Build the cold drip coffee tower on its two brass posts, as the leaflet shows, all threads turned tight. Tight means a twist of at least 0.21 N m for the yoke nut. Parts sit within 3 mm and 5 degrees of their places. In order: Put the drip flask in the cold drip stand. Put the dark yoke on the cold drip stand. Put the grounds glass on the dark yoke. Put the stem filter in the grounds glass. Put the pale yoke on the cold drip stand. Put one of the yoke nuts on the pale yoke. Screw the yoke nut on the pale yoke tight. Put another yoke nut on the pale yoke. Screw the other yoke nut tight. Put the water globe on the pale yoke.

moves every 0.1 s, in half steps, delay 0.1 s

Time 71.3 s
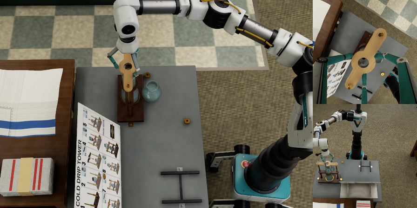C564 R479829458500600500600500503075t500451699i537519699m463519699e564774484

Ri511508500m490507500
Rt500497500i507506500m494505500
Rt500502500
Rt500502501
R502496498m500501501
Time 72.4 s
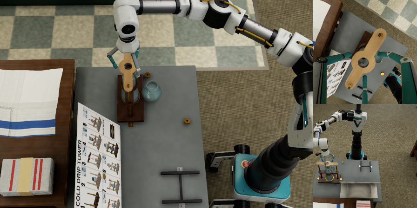C564 R480827458500600500600500503093t500447700i546526699m454527700e564773484

R559442475500484500500t500512500i489494501m510494500
R591468463502472500500t500512500i490494500m510494500
R615502455502458500500t500512500i489494500m511494500
R624540453500446498500t500506500i496497500m505497500
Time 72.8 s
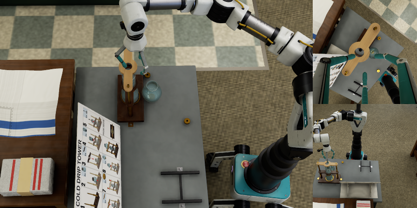C564 R491821453499600500599501515063t500463700i532519700m467519700e569772492

R622570452500438498500t500508499i489494498m510494498
R611594456498430498500t500503500i498499500m502499500
R600610457499426498500t500504499i495497499m505497499
R591618461499422498500t500513497i486492496m515492496
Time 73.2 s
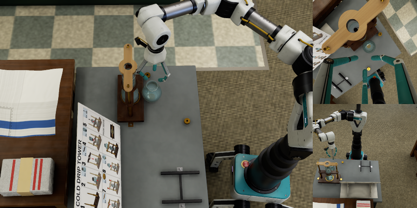C564 R508834447499600500587501549048t500469699i526515699m473516699e576780502

R585624462500422498500t500501500i501500500m501500500
R579626461500420498500i506503502m495503502
R579628459500420498500t500493502
R582624457500422498500
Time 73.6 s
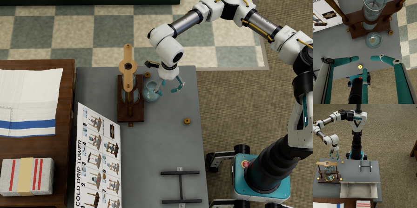C564 R521854441499600501559500581047t500470699i526515700m474515699e580789507

R585620454500424498500
R591614451498428500500
R594610448498432500500
R592604449498440500500e514542503
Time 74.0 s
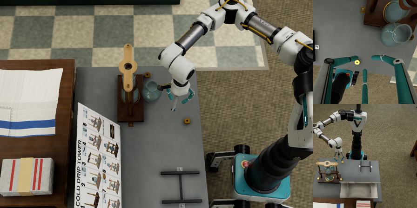C564 R534872434499600500523500597048t500470700i526515700m474515700e583798508

R585596454500450500500
R561578465500464500500
R540558478500476500500
R521534488
